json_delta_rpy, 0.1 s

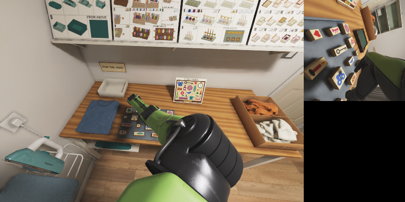R 383 -374 84, -35 44 -83, -76 -65 -2, 38, tips 15 11 124, 15 83 125, 6 44 75, -10 40 66. Base. Head -52 49. Camera 99 -62 828, 41 -52 -75, -78 -62 0

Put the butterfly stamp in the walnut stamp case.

{"arm": {"rotation": {"roll": -1.2, "pitch": 0.3, "yaw": -1.5}, "grip": 0.40}}
